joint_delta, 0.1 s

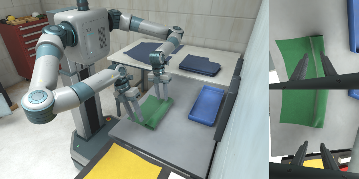R joints 69 49 -84 132 50 -89 -8, 542 -211 95, 40 0 -92, 92 0 40, 41. L joints 77 25 -93 113 -115 87 -1, 553 56 62, 18 1 -98, 98 0 18, 39. Torso joints 724. Base. Camera 905 -759 707, -47 69 -55, 84 55 -3

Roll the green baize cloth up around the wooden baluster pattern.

R540574526448630535383508 L505419540272705525339508 B500500500
